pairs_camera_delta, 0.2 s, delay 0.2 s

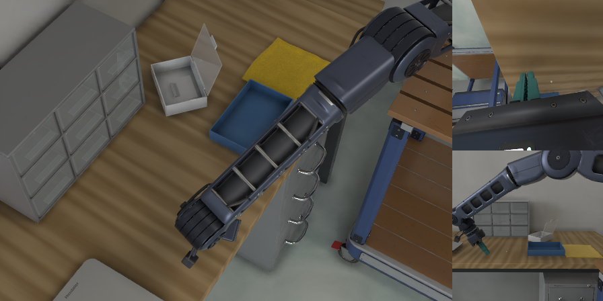R -16 163 1473, 14 10 98, -95 -25 16, 3. Camera 1337, 1 -57 -82

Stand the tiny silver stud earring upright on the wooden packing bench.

position x=+21 y=-10 z=+7 rotation rx=+22.8 ry=-12.3 rz=-20.8 grip=+3
